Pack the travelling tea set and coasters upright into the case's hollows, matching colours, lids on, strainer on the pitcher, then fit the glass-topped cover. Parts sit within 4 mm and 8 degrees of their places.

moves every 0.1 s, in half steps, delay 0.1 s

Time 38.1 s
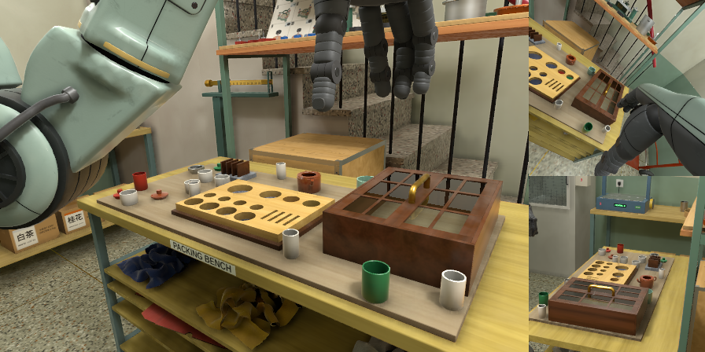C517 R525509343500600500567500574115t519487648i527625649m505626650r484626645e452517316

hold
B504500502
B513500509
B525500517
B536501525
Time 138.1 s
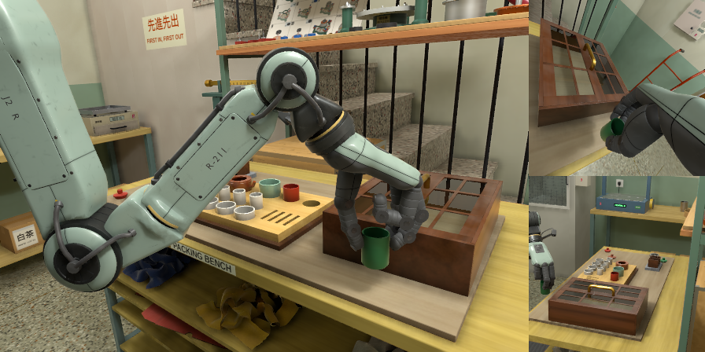C517 R536559367501600500599499514032t519530649i531580650m508582649r486549572e441558358

R486446574501476502500r500501497
R483466590500476500500
R482484597500478500500
R481494599501478502500r500501498
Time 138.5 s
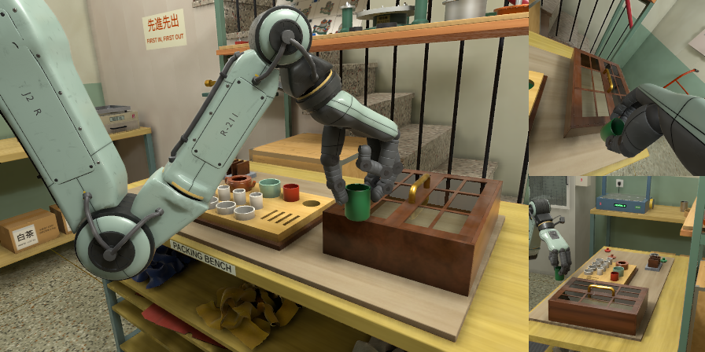C517 R533551386501600499595499531032t519530649i531580650m508582649r486550569e447556362

R482498601501476502500
R483500599503476501500
R483502599503478501500
R481502599502478499500
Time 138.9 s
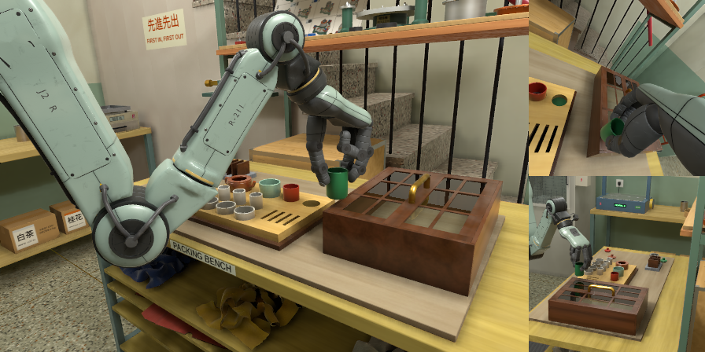C517 R528551408500600500588500547032t519530649i531580650m508582649r486551567e449555369

R481504599502478499500
R481510599503478501500
R484520596503476501500
R485532589502478499500
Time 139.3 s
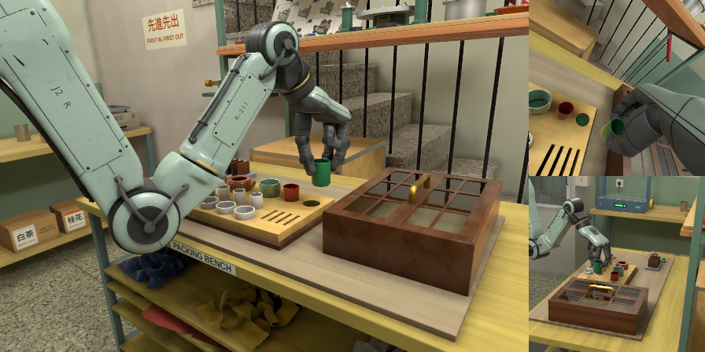C517 R524553430500600500578500562032t519530649i531580650m508582649r486551567e450554375

R486548570502480499500
R490558547502482499500
R495554525503488501500
R497542508503494501500
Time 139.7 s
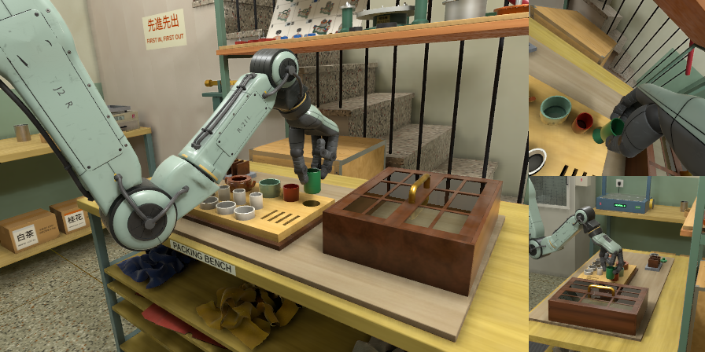C517 R522564442500600500570500572032t519530649i531580650m508582649r486551567e446555376

R500524500
hold
hold
hold
hold
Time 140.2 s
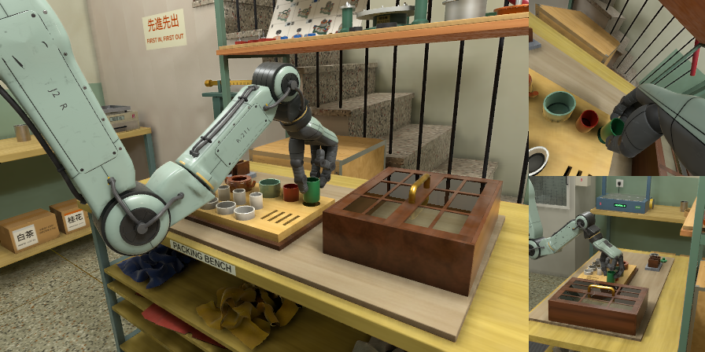C517 R522567442500600501569500572032t519530649i531580650m508582649r486551567e445556375

hold
R502500499
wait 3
R498502501
R496506502
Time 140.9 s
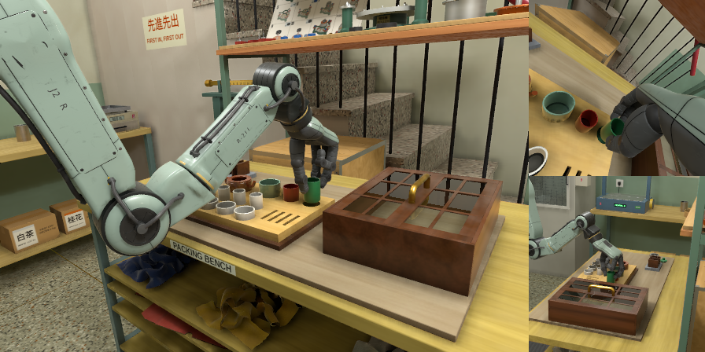C517 R522567442500600501569500572032t519530649i531580650m508582649r486551567e445556375

R498512501
R500518500
R499524498
R499526498
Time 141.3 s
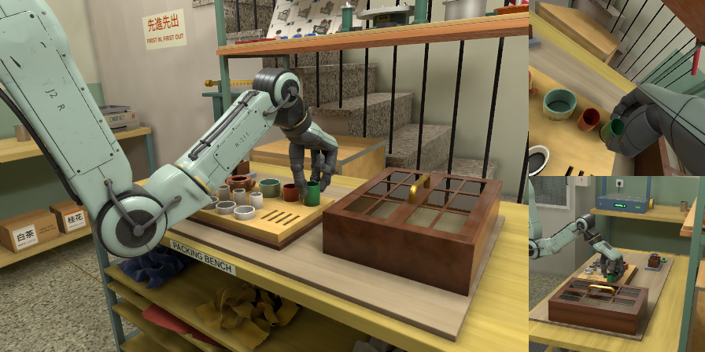C517 R522571442500600500569500572032t519530649i531580650m508582649r486551567e443556374

R498516501t502512498r500501500
hold
R500500500
hold
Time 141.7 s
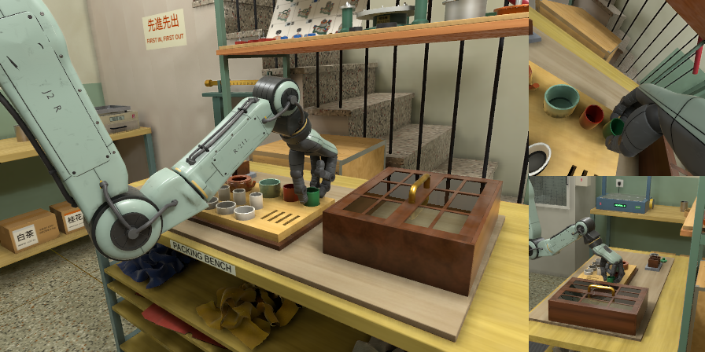C517 R522573442500600501569500572032t519531649i531580650m508582649r486552567e442556373

Rt502509498i500495499m500497499
R500498500t501503500i500498500m500499500
Rt500499500i500501500m500501500
R500498500
R500498500t500499500i500501500m500501500
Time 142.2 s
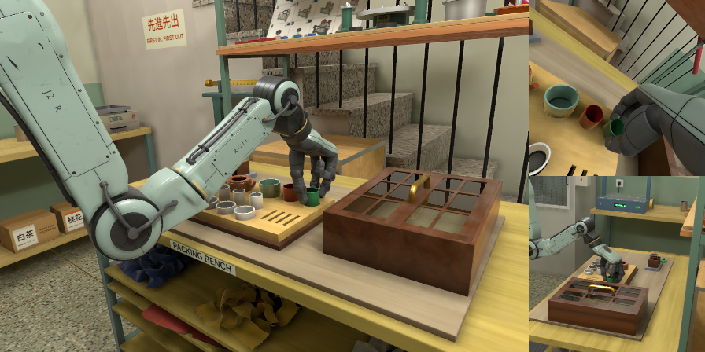C517 R522573442500600501569500572035t519529649i531582650m508583650r486552567e442556373

Ri500501500m500501500
Rt500497500i500503500m500503500
R500498500t500494500i500507500m500507500r500498503
R500496500t500493499i500508500m500508500r500497507
R500488500i500505500m500505500r500497508
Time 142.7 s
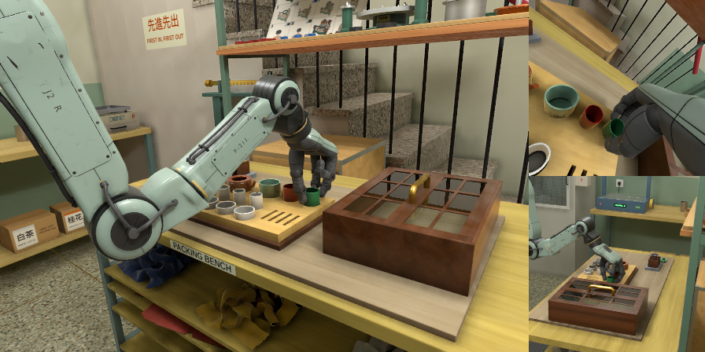C517 R522573442500600501569500572043t519525649i531587650m508588650r486551569e443556373

R500476500t500498499m500501500r500498508
R500464500r500499506
R500460500r500500504
R500466500
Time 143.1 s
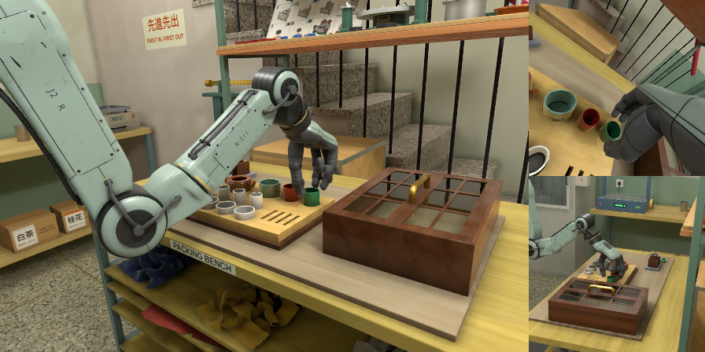C517 R522567442500600501569499572050t519522648i531590650m508590650r487548578e445555375

R500474500
R500486500
hold
hold
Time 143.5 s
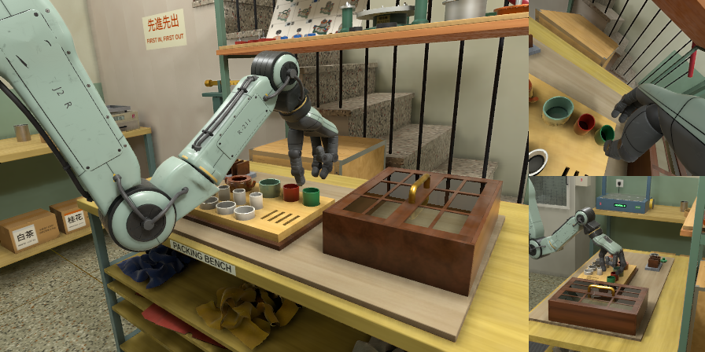C517 R522562442500600501569500572050t519522648i531590650m508590650r486548579e447555376

hold
Rt500499501i499502500m500499500
Rt500492502i497511502m499490496
Rt500480502i495522502m498473476
Rt501475500i494529499m499465454
Rt500474497i493521497m501474447
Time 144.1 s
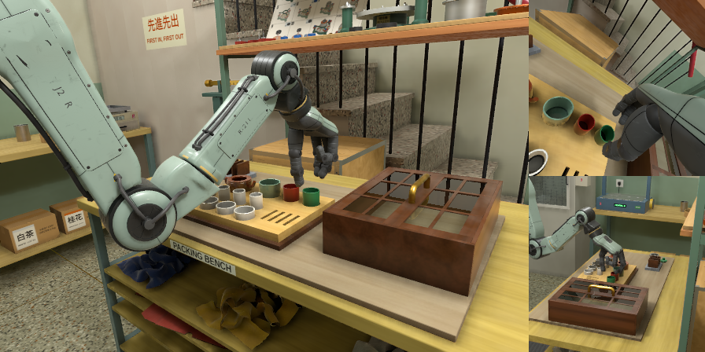C517 R522562442500600501569500572061t519509651i527607653m506570636r486548579e447555376

Rt500483497i493513496m502490466
Rm501499486
Rm500500495
hold
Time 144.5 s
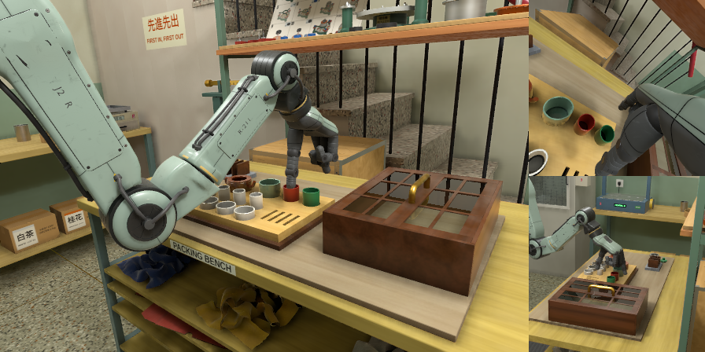C517 R522562442500600501569500572081t519487648i520622649m508553592r486548579e447555376

hold
hold
R488500517500498500500t500506501i500497500
R477498539t500510501i500494500
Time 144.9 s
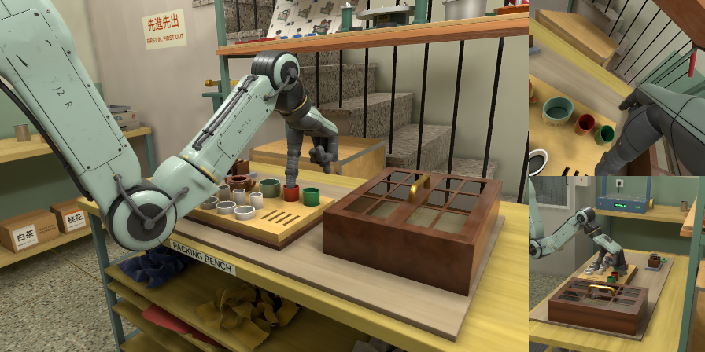C517 R521562443500600501569500573080t519488648i520621650m508553589r486548579e447555377

R465498563t500512501i500491500
R453498580500498500500t500511500i500492499
R449500589500496500500t500511500i500492500
R448500592500496500500t500511500i500491500
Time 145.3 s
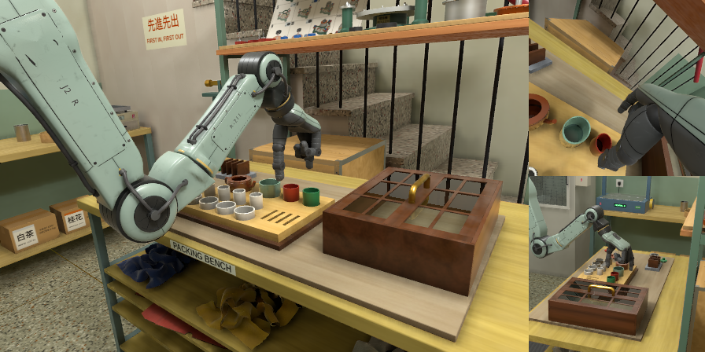C517 R511562460500600500568500574059t519503649i520610650m508553589r486548579e446553384

R446500593500496500500t500505500i500494500
R446500593t500504500i500496500
R446498593502498499500t500501500
R446500593502496499500t500505500i500495500m500500499r500500499
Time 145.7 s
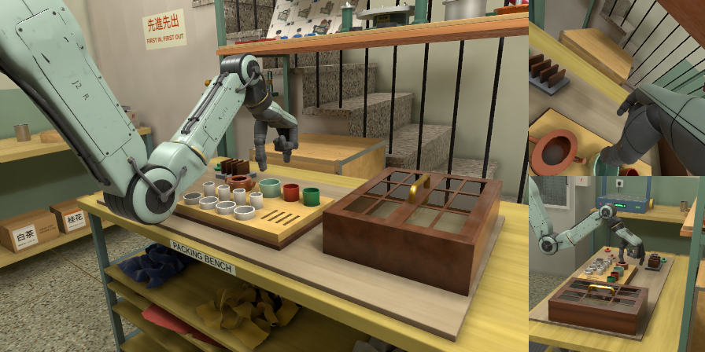C517 R499562481500600500566500575050t519510649i520603650m508553589r486548579e444550394

R446500593t500501500i500498500m501500500r500500501
R448500592501496502500t500503500i500497500r501500500
R448502592t500499500i500501500m500500501r500500501
R448504592502496499500
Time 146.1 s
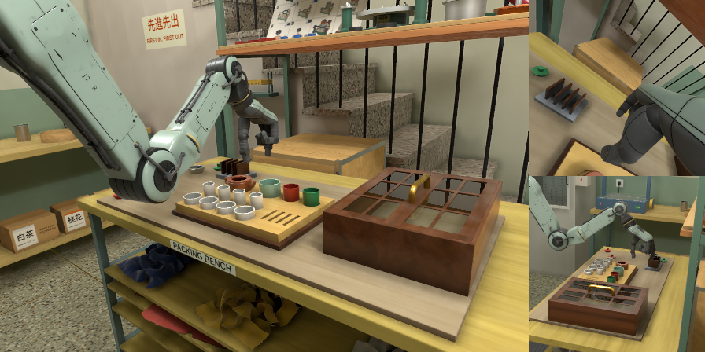C517 R488562502500600499564501577046t519512649i520600650m508553589r487548580e442545406

R448508587
R452514578502498499500
R468522557
R482526531503498501500
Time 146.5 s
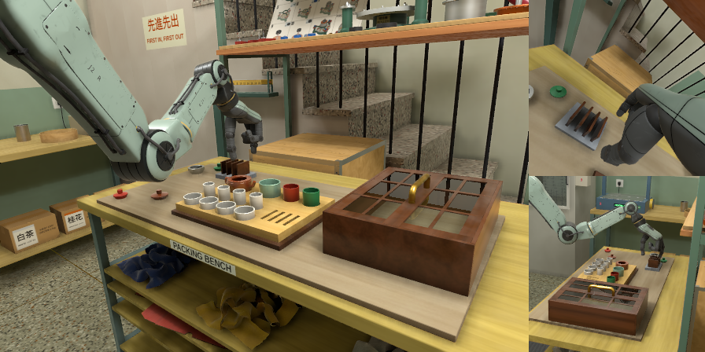C517 R477565519500600499563500578047t520511649i520601650m508553590r487548580e438540416

R495516512
R499504503
hold
hold
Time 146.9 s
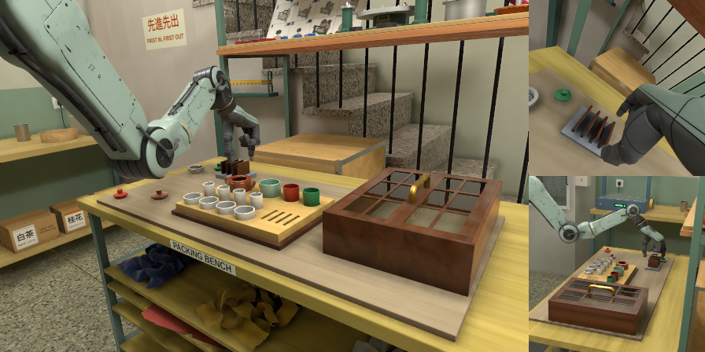C517 R476567520500600500562500578047t520511649i520601650m508553590r487548580e438540416

R504510500t500504500i500497500
R508518498t500507500i500493500
R506522499t500510500i500490500
R502524499t500504500i500496500r500500499
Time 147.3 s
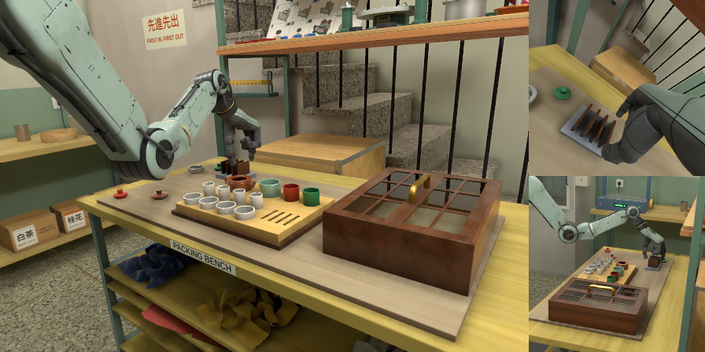C517 R478571520500600500562500578036t520519649i520594650m508553590r487548580e438540416

R500524500t500513498i501487498m500500497r500500497
R500520500t499500500i500498500m500499500r500500499
R500512500t500501500m500500501r500500501
Rt501510499i501490499m500500499r500500499
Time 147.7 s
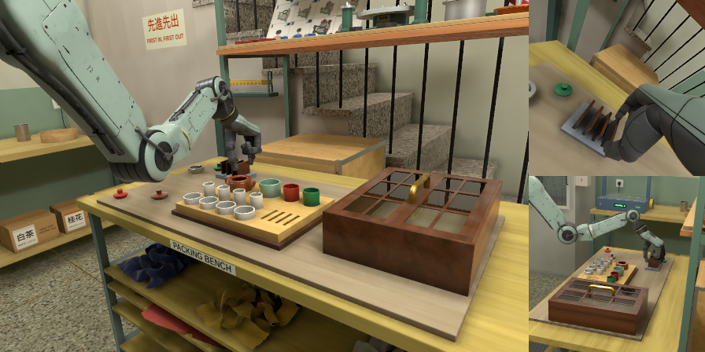C517 R477575520500600500562500578034t519520649i520592650m508552589r487548579e438541415

Rt502521496i502480496m500500496r500500496
Rt502523495i503477495r500500496
R499490498t502521496i503480496m500500496r500500497
R500480500t501517497i502483497m500500496r500500497
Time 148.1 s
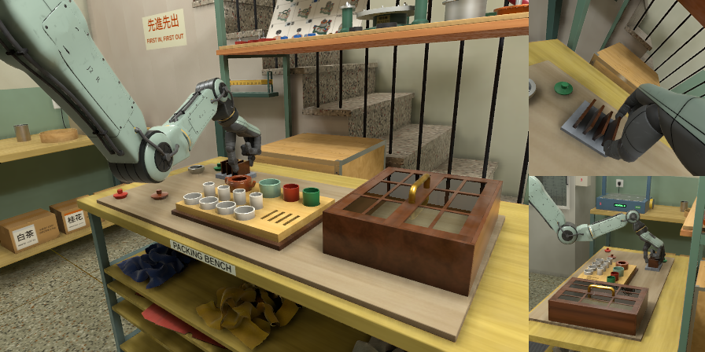C517 R477574520500600500562500578030t520522648i520590650m508552585r487549575e438541415

R500472500t501514498i501485498r500500497
R500468500t501513498i501487498m500500496r500501497
R500460500t501511499i501489499m500500496r500501497
R500452500t501509499i501490499r500501497
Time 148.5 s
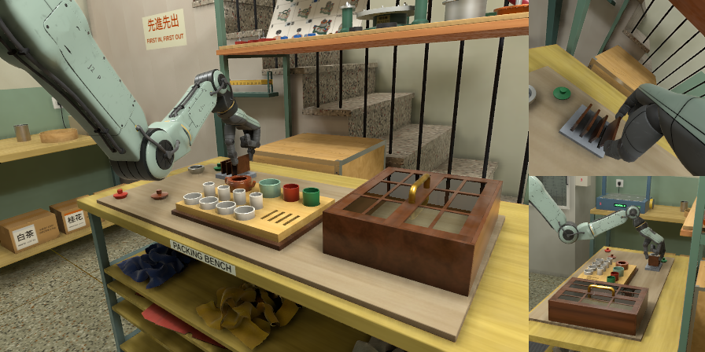C517 R477567520500600500562500578031t520522648i520590650m508552580r487549571e438540416

R500456500t501507499i501492499m500500497r500501497
R500470500t501506499i501493499m500501498r500501498
R500484500t500505500i501495500
Rt500505500m500501501r500500501
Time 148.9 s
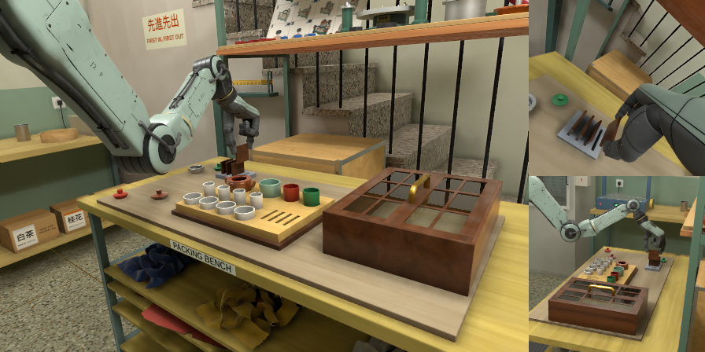C517 R477560520500600500562500578032t520521648i520590650m508553577r487551568e439538418

Rt500507499i501494499
Rt500506499
R500498500t500504499i500496499m500500502r500500501
R502488495t500505500i500495500m500499502r500500502
R503476485t500509499i500491499m500500501r500500501
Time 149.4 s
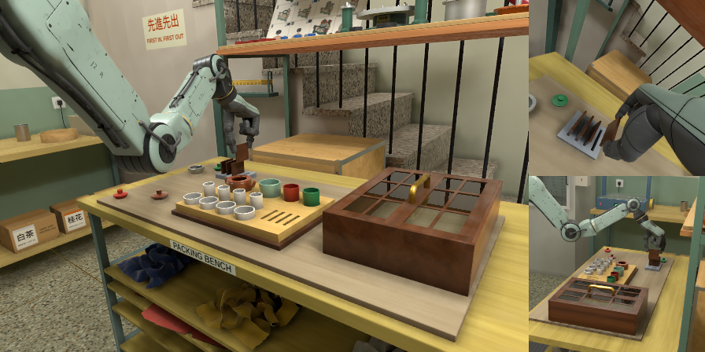C517 R477559520500600500562500578033t520520648i520590650m508553579r487550570e439538419

R510478459498500501500t500512499i501488499m500500498r500501499
R517488431t500510499i501490499r500501498
R522496410t500508499i501492499m500501497r500501497
R524500398499500503500t500506499i501495499m500500499r500500499
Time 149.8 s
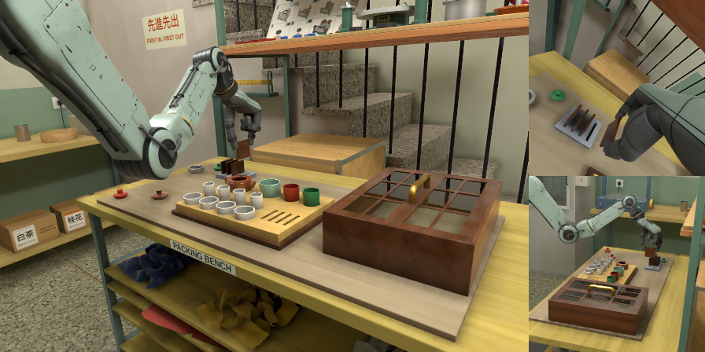C517 R480556509500600500562500578032t519521649i519590650m508553578r486551569e440543411

R524502393497500504500t500504499i501496499m500500501r500499501
R524502393495500503500t500503500i501497500m500499503r500499503
R524502393t500504500i500496500m500499504r500499504
R524500393496500502500t501508499i501492499r500499502
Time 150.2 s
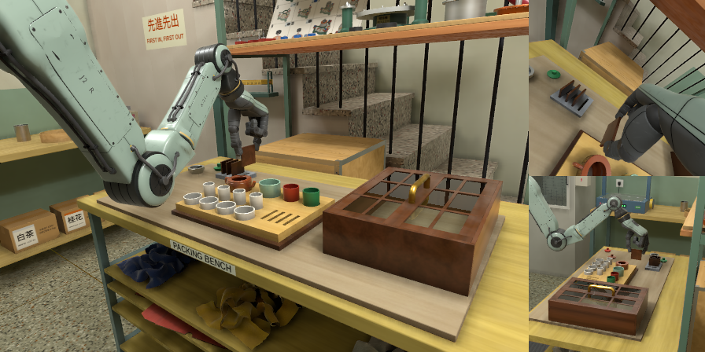C517 R485556485498600499562502578033t519520649i520591650m508553579r487550570e441550396

R526500392496500502500t501510499i501490499m500500499r500500499
R526502392496500502500t500508499i501492499m500501497r500501497
R525502395496500502500t500506499i501494499
R525500395495500503500t500505499i501495499m500500499r500500499
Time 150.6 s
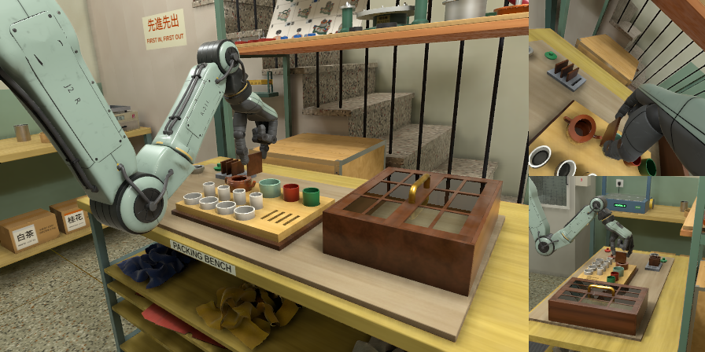C517 R491556462497600498562503578032t519521649i519590650m508553579r486551570e440555383

R524500393t500504500i500496500m500500501r500499501
R525502395496500502500t500506500i500495500m500499502r500499502
R523510403t501509499i501491499m500500501r500500501
R519518418496500502500i501492499m500500499r500501499
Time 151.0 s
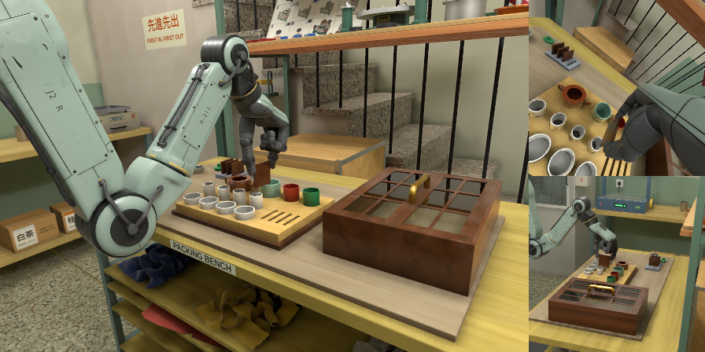C517 R496556439496600497562505579032t519521649i519591650m508553579r487550571e437558372

R512530449t500506499i501494499
R507538478t500504499i500496499r500500499
R502538495t500503500i500497499m500500502r500499502
R499528498498500501500i500496500m500500503r500499503
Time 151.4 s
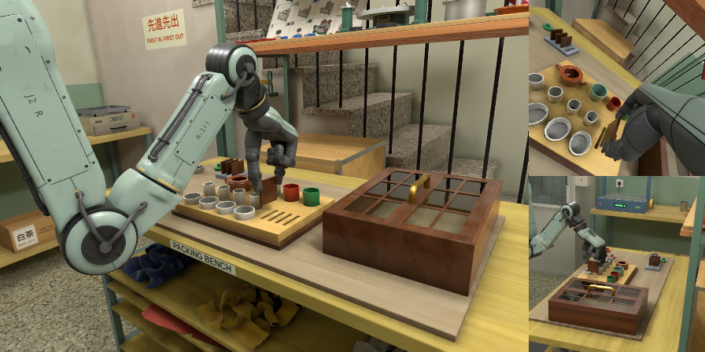C517 R498563429495600495562506579033t519520648i519591650m508553578r487551569e432559366

R499514498t500508499i501493499
R500504500t501512499i502489499m500500499r500501499
Rt501510499i502490499m500500497r500501497
Rt501508499i501492499
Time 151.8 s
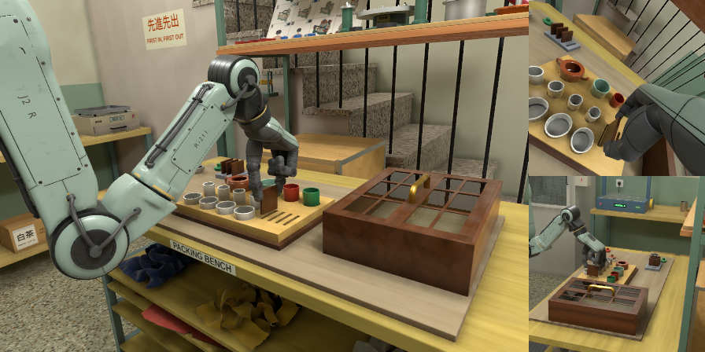C517 R498566429495600495562507578032t519521649i520590650m508553580r487550571e432559366

Rt500506499i500493499m500501497r500501498
Rt500505499i500494499m500500499
Rt500504499i500495499m500500501r500500501
R499500503i501496500m500499503r500499502
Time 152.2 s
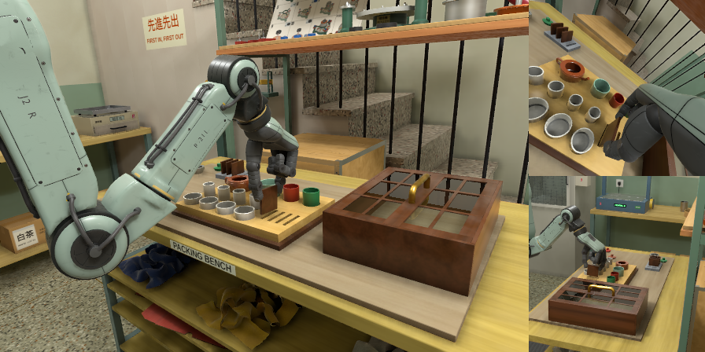C517 R498566429495600495562507578033t519520648i519590650m508553578r487551569e432559366

R499502503t501507500i501495500
Rt500509499i501492499m501500500
Rt501509499m500501498r500500499
Rt500507499m500501497r500501498
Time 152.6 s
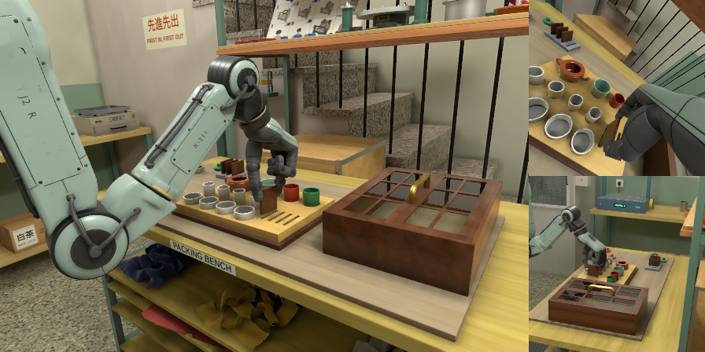C517 R498566429495600495562507578032t519521648i519590650m508553579r487551570e431559366

Rt501506499i501494499
Rm500499500
R500502500m500500501r500500501
R500506500t500508499i501493499
R499508498t500510499i501491499m500501500r500500499
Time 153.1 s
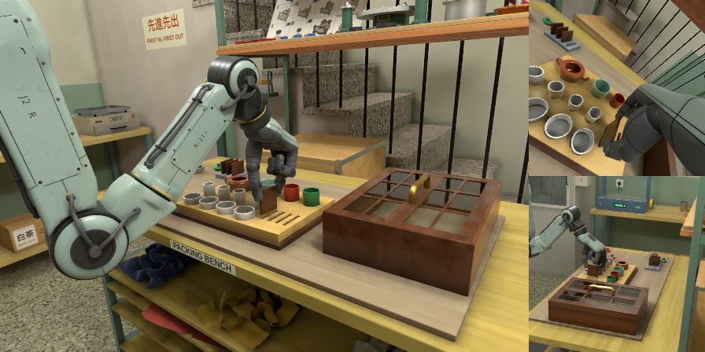C517 R498566429495600495562507578032t520520648i520590650m508553578r486551569e431559365

R499508498t500511499i501490499m500500499
R501506502m500500498
R504504503502500499500
R499506498508500494500t501509499
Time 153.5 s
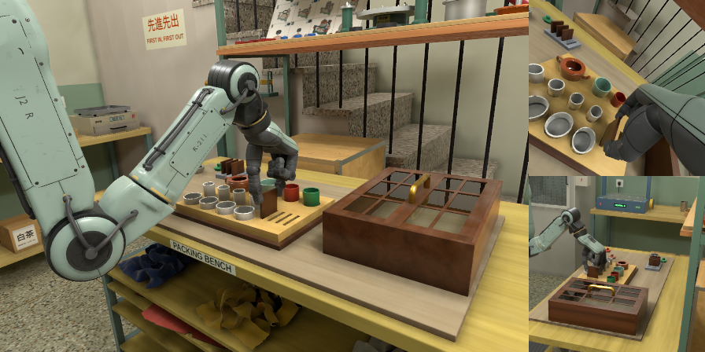C517 R498568429495600495562507578032t519521648i520590650m508554576r486551568e430559365

R494508492512502489500t501507500i501492499
R495504494t501506499i501494499
Rt500505499m500500501r500500501
Rt500505499i500496499m500500503r500499502
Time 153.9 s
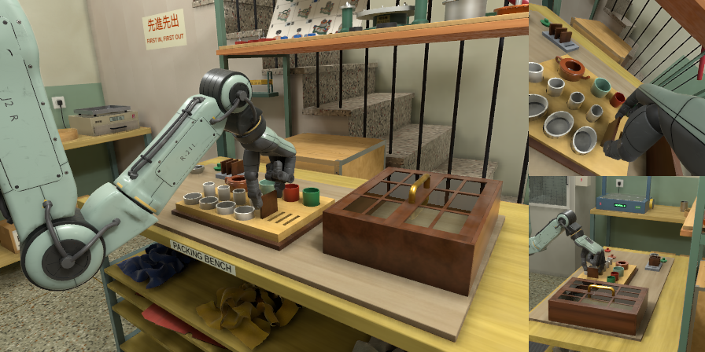C517 R498569429500600501562499578033t519521649i520590650m508554576r486551568e425560361

Rt500506499i500494499m500499503r500499503
Rt501510499i501491499r500500501
Rt501513499i501488499m500500499r500501499
R499506498m500501498r500501498
